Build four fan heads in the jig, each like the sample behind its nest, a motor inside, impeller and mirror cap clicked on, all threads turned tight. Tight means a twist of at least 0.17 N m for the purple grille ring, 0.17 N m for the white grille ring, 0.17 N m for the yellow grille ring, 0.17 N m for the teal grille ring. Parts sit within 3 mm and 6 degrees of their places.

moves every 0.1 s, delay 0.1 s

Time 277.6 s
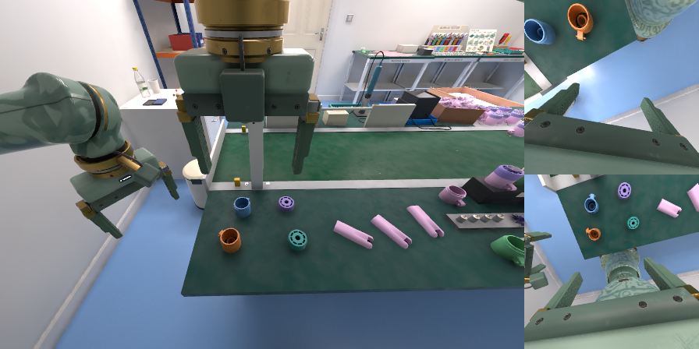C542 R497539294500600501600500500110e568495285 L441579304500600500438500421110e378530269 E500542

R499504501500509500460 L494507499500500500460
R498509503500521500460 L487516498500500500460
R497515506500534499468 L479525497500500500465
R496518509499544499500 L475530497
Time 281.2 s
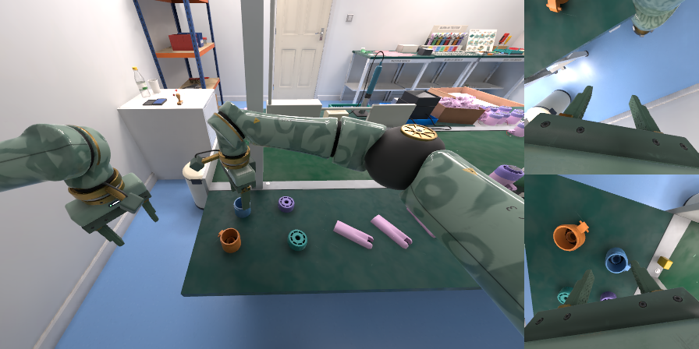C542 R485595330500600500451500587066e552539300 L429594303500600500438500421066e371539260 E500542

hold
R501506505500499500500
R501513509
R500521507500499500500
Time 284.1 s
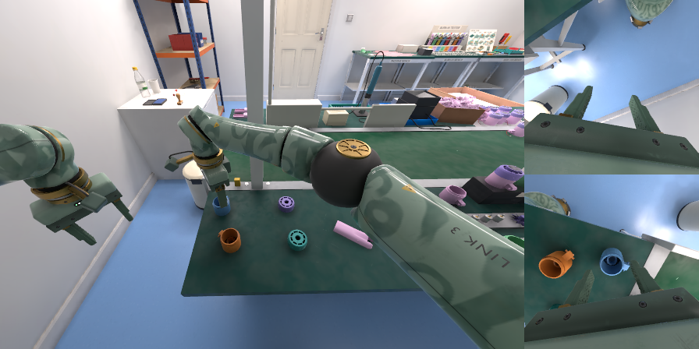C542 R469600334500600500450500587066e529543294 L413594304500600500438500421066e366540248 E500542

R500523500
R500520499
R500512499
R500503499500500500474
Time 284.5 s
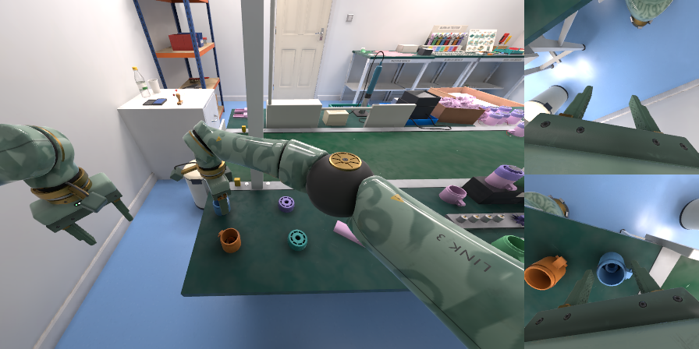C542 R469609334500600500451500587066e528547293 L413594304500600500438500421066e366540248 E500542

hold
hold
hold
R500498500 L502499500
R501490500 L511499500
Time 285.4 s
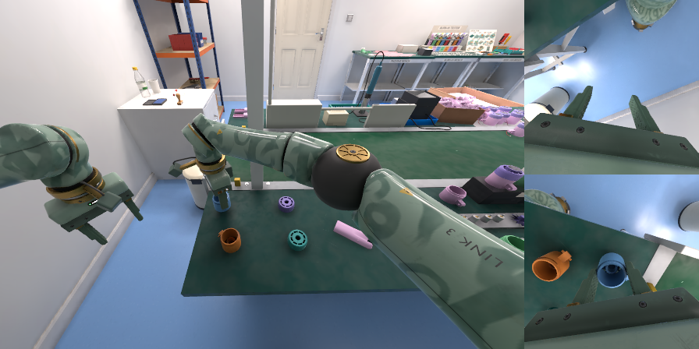C542 R473600333501600500442500581048e538540297 L424594304500600500438500421066e371540259 E500542

R551488483499458500500 L558499501e529492545
R555493481499454500500 L559500501
R556495481499453500500 L559500501
R556495481499453500500 L559500500
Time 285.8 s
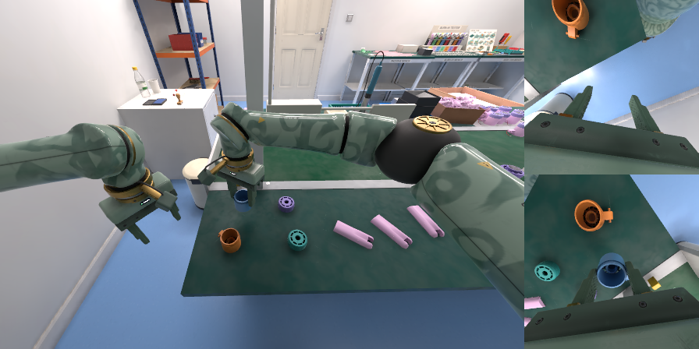C542 R493595326499600501406499535048e564535300 L448594305499600500438499421066e385537277 E500542

R555495481499454499500 L558499501
R555495481499453500500 L556499501
R555495481499453500500 L551501501
R555495481499453500500 L536506500
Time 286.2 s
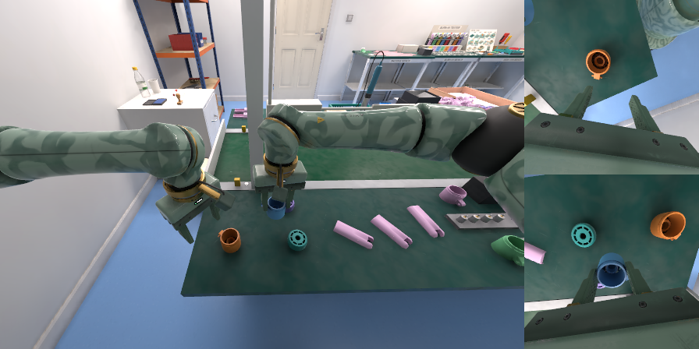C542 R515593319499600501405500469048e587530295 L472594305499600500438499421066e404535292 E500542

R555494481500454500500 L520511500
R555494481500454500500 L506509500
R555494481500453500500 L501504500
R555495481499453500500
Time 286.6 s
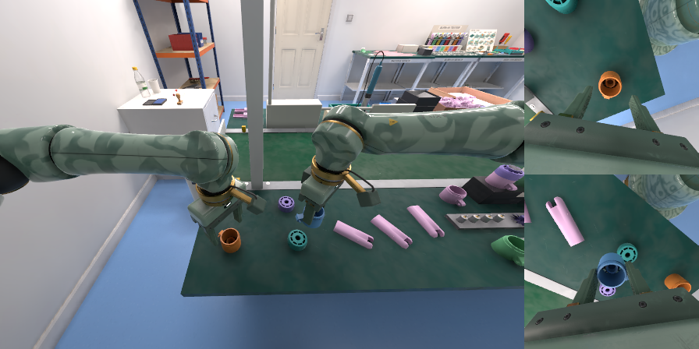C542 R538591311499600501444500417048e608526283 L480598305499600500438500421066e408537294 E500542

R555495481499453500500
R555495482500454500500
R554495482500454500500
R552495482500455500500
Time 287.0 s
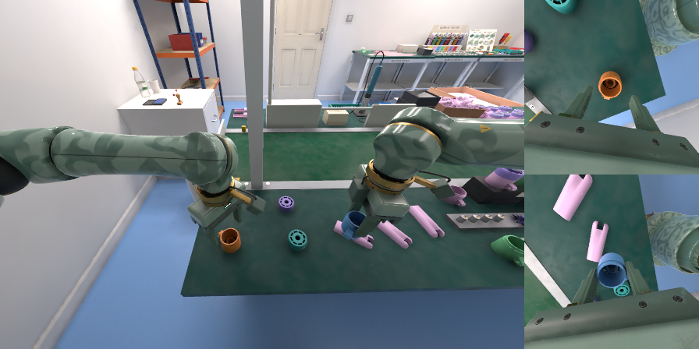C542 R561589304499600501507501400048e625525265 L479598305500600500438500421066e408537294 E500542

R548496483500459499500
R538497487500468499500
R526498491499478499500
R514499496499488499500
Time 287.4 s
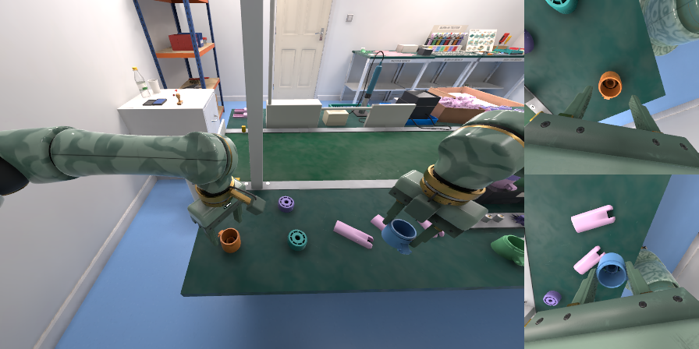C542 R578587298499600500555501417048e633529249 L479598305500600500438500421066e408537294 E500542

R505499499500495500500
R501499500500499500500
hold
L500500499
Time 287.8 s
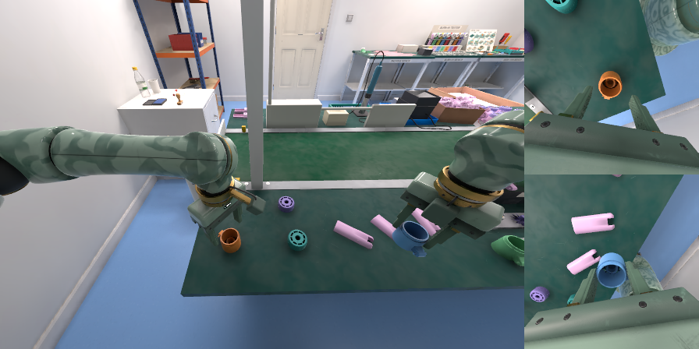C542 R581587298500600500561500421048e634529248 L479598305500600500438500421066e408537294 E500542

L501506500500501500500
L503513501
L502520501
L501522500
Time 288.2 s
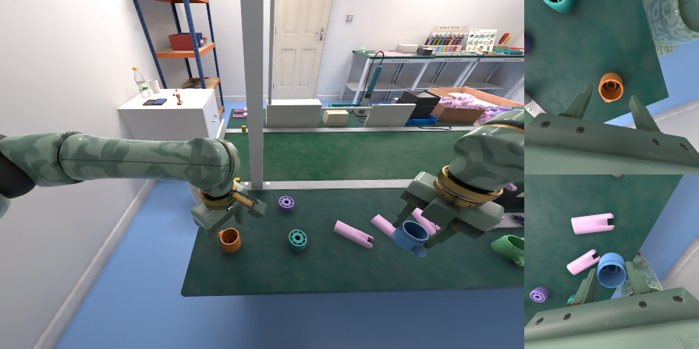C542 R581587298500600500561500421048e634529248 L480604306500600500438499422066e409540294 E500542

L500519499
L500515499
L500509499
L500503500500500500474
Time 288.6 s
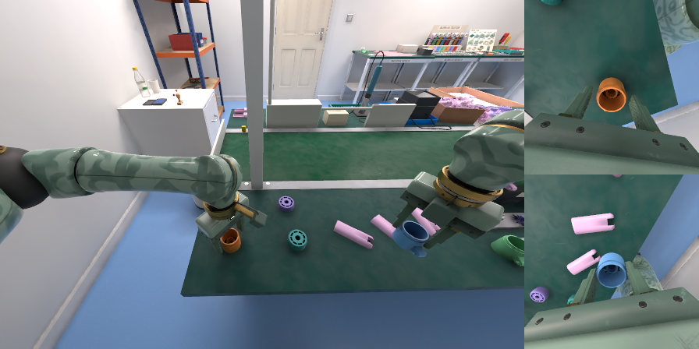C542 R581587298500600500561500421048e634529248 L480610306500600500437500422065e409545295 E500542

hold
L500499499
hold
L500498499
L500490500500499500500
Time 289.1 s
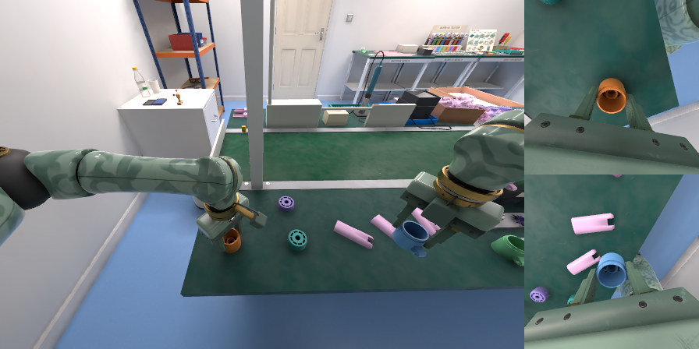C542 R581587298500600500561500421048e634529248 L480610306500600500437499422049e409545295 E500542

L503481499500496500500
L511474497500484500500
L521472495500470500500
L530477494500457500500
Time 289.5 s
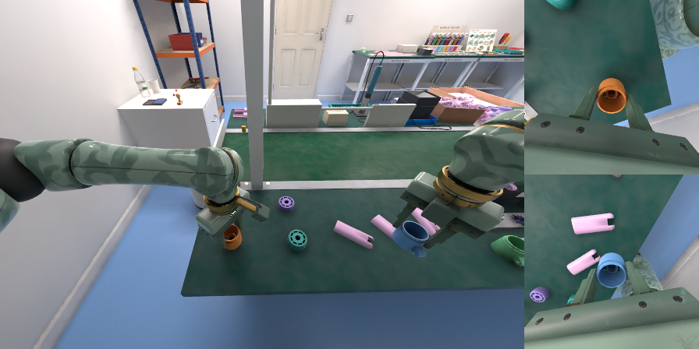C542 R581587298500600500561500421048e634529248 L483602305500600500450500413049e413536296 E500542

L535485493500451500500
L536490492500448500500
L536491492500447500500
L536491492500447500500
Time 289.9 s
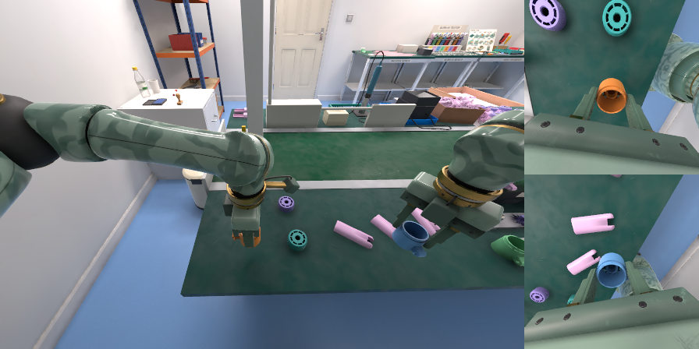C542 R581587298500600500561500421048e634529248 L497596302500600500518500402049e429524298 E500542

L537490492500447500500
L537490492500448500500
L536491492500448500500
L534491492500450499500
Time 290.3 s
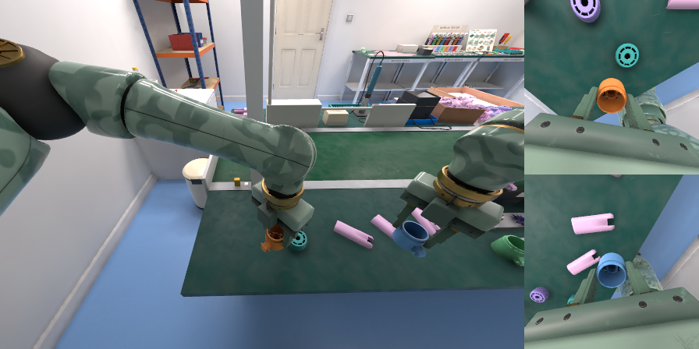C542 R581587298500600500561500421048e634529249 L513592299499600499581500441049e447513295 E500542

L531492493501454499500
L524493495501465500500
L516495496500476500500
L508497498500488499500
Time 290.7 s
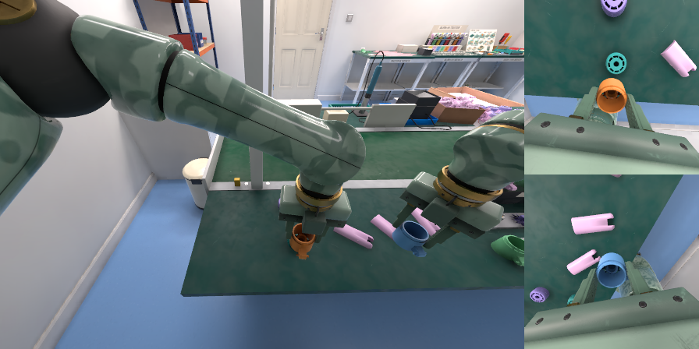C542 R581587298500600500561500421048e634529249 L525589297500600500600500495049e458506290 E500542

L502499499
L500500499500500500500
hold
hold
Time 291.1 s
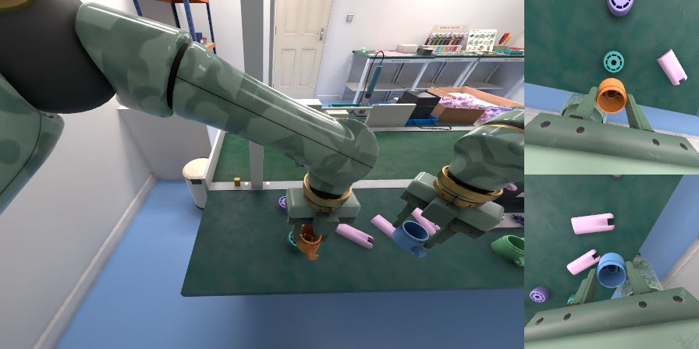C542 R581587298500600500561500421048e634529248 L526589296500600500600500502049e459506290 E500542

hold
B500498500
B500495500
R500500499 B500491500
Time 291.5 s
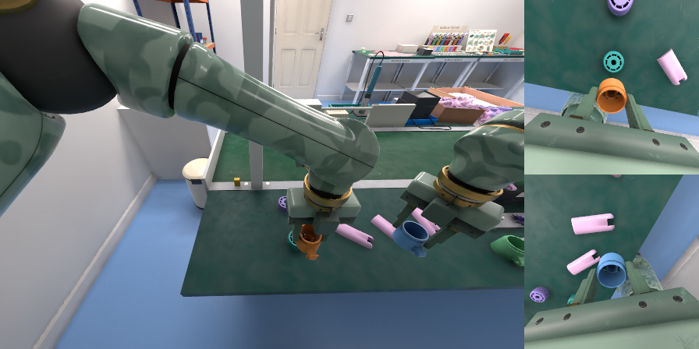C542 R581587298500600500561500421048e634529248 L526589296500600500600500502049e459506290 E500542

B500487500
B500484500
B500480501
B500476501
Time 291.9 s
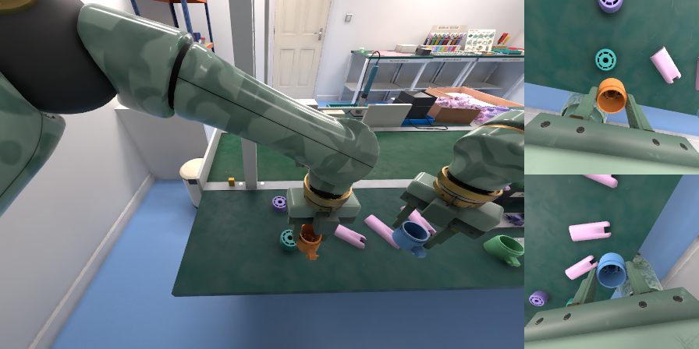C542 R581587298500600500561500421048e634529248 L526589296500600500600500502049e459506290 E500542

B500473501
B500470500
B500466500
B501463500
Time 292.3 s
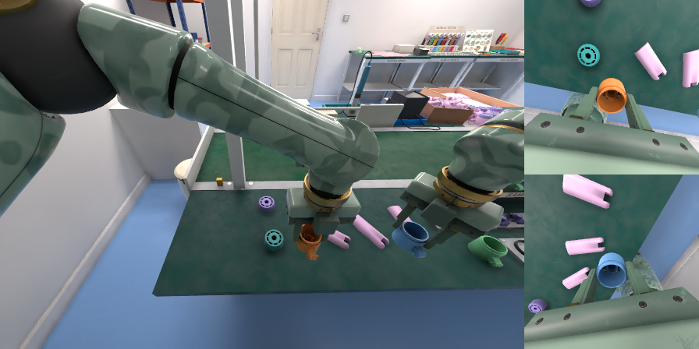C542 R581587298500600500561500421048e634529248 L526589296500600500600500502049e459506290 E500542

B501460501
B500457501
B500455501
B500452500
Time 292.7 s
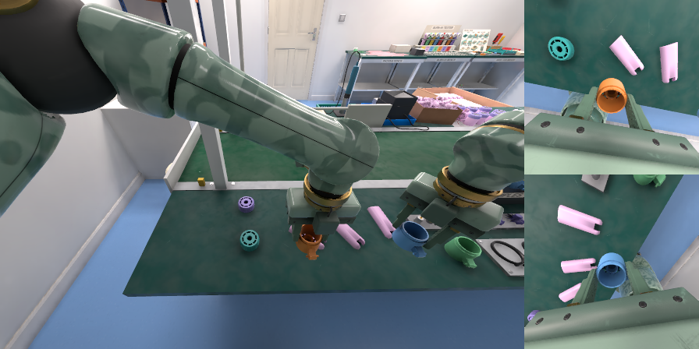C542 R580587298500600500561500421048e634529249 L526589296500600500600500502049e459506290 E500542

B500449501
B500447501
B501445501
B501443501
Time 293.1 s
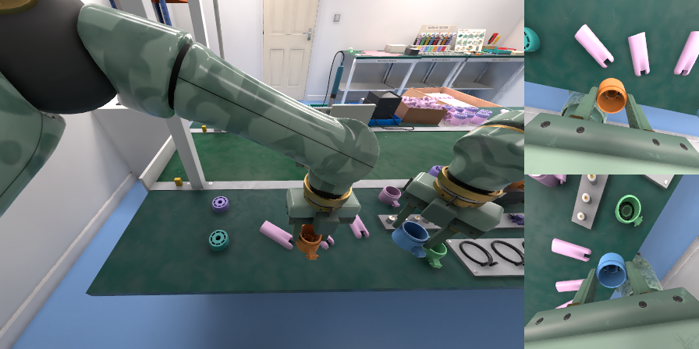C542 R581587298500600500561500421048e634529249 L526589296500600500600500502049e459506290 E500542

B500441501
B500440501
B500438501
B500438501
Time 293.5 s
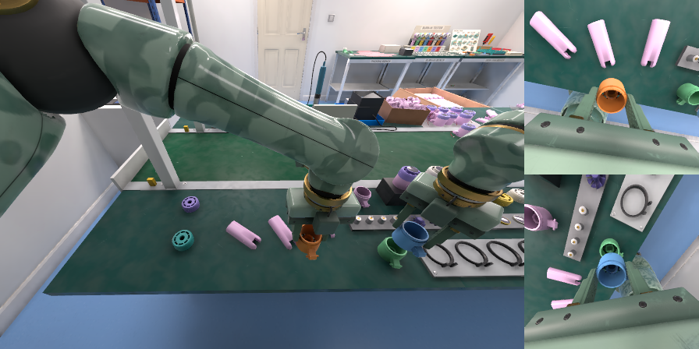C542 R581587298500600500561500421048e634529249 L526589296500600500600500502049e459506290 E500542

B500437501
B501436501
B501435501
B500435501
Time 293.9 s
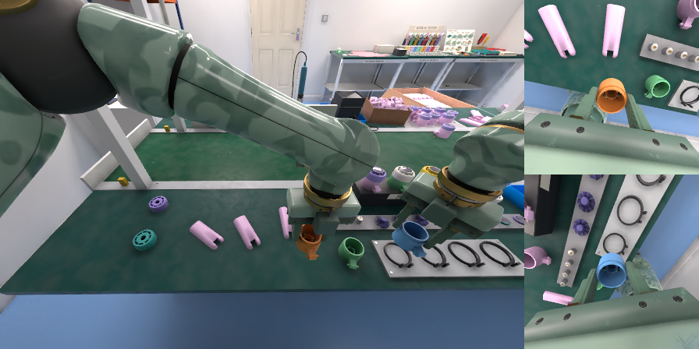C542 R581587298500600500561500421048e634529248 L526589296500600500600500502049e459506290 E500542

B500436501
B500435500
B500436501
B500437501
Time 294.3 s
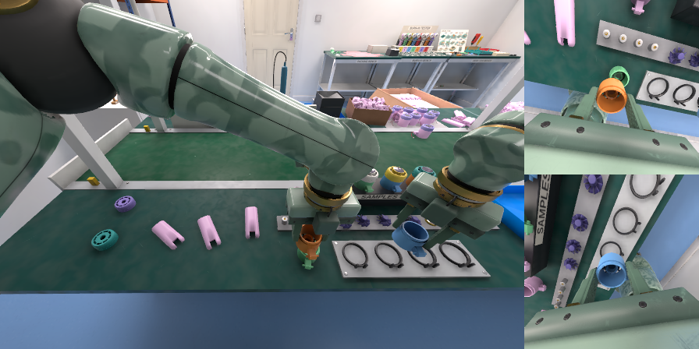C542 R580587298500600500561500421048e634529248 L526589296500600500600500502049e459506290 E500542

B501438501
B501439501
B500440501
B500442501
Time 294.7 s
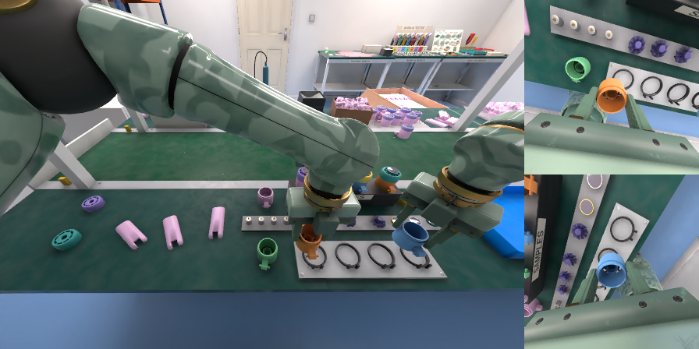C542 R580588297500600500561500421048e634529248 L526589296500600500600500502049e459506290 E500542

B500443501
B501445501
B500447500
B500450500
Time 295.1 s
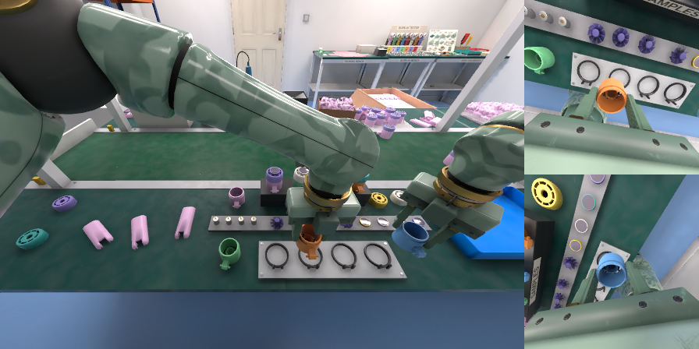C542 R580587297500600500561500421048e634529248 L526589296500600500600500502049e459506290 E500542

L499499499 B500452501
B501455501
B500458501
B500460500
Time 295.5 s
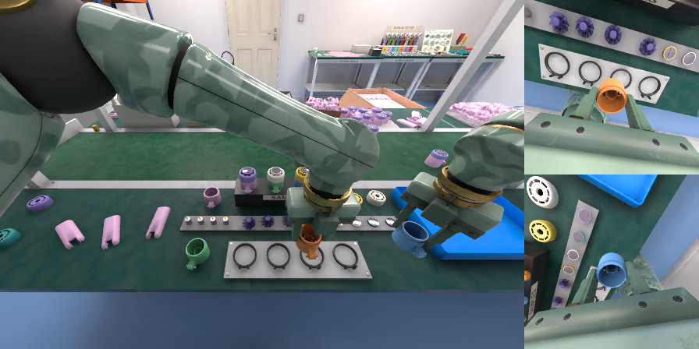C542 R580587297500600500561500421048e634529248 L526589296500600500600500502049e459506290 E500542

B500463500
B500467500
B500470501
B500474501
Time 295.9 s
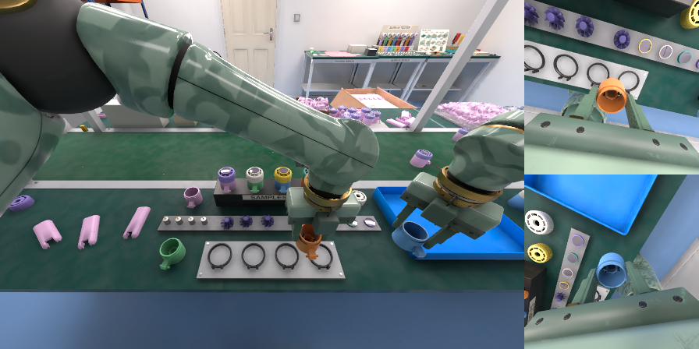C542 R580587298500600500561500421048e634529248 L526589296500600500600500502049e459506290 E500542

B501477501
B500481500
B500484500
B500488500
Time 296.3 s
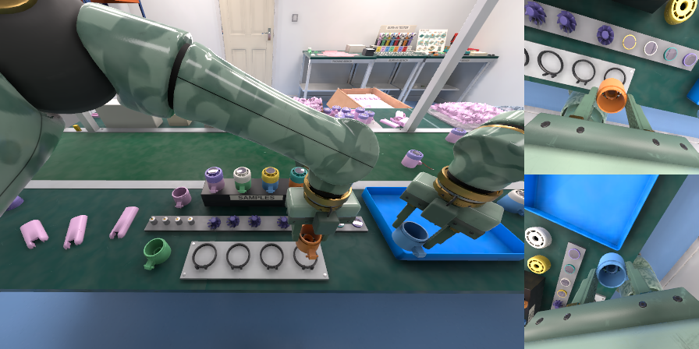C542 R580587297500600500561500421048e634529248 L526589296500600500600500502049e459506290 E500542

B500492500
B500496500
hold
hold
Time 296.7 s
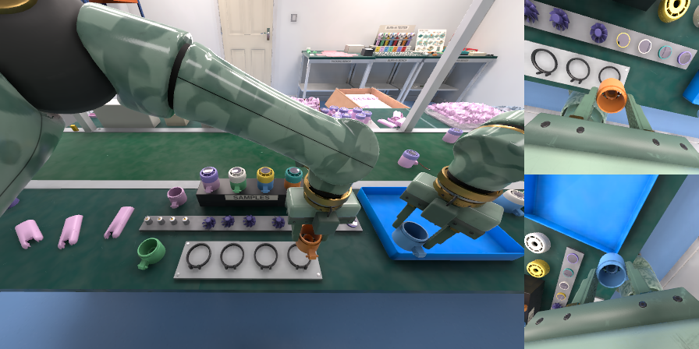C542 R580587298500600500561500421048e634529248 L526589296500600500600500502049e459506290 E500542

hold
hold
L499505500
L498512500500501500500
L498519501
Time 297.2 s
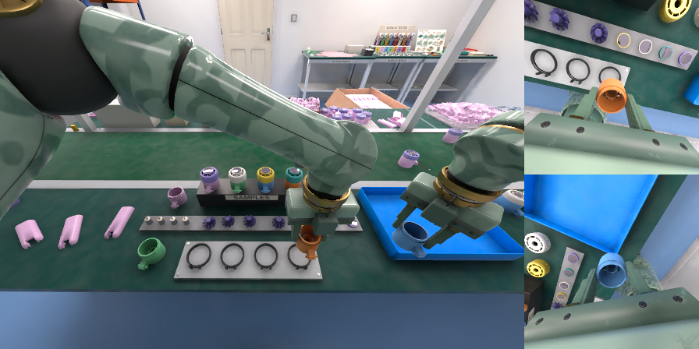C542 R580587298500600500561500421048e634529248 L526591297500600500600500501049e459507291 E500542

L498522502500501500500
L498520501500501500500
L498514501
L498507500
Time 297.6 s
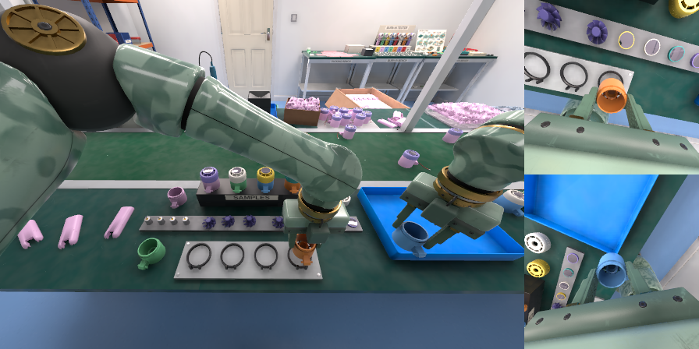C542 R580587298500600500561500421048e634529248 L525599297500600499600500500049e460512292 E500542

hold
hold
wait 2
L500506499500501500500
L499512499500502500500
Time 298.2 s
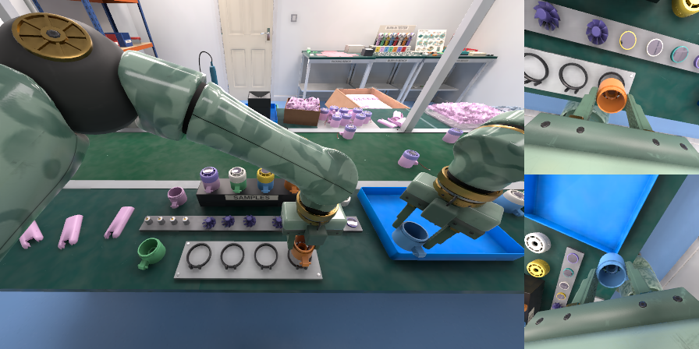C542 R580587298500600500561500421048e634529249 L525602297500600500600500499049e460513293 E500542

L499514498
L500512499
L500511499
L500510499
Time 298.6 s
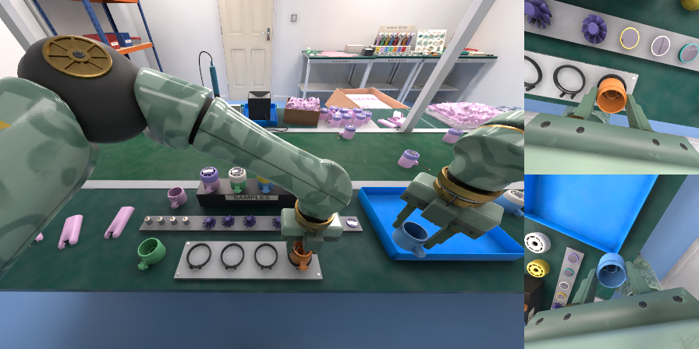C542 R580587298500600500561500421048e634529248 L524606297500600499600500498049e461516294 E500542

L500506499
hold
hold
L500500500
L500499500500500500513
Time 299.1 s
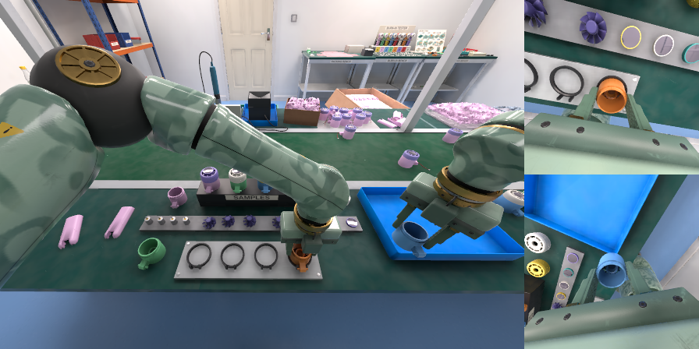C542 R581587298500600500561500421048e634529249 L524608297500600500600500498049e461517294 E500542

hold
hold
hold
L500499499
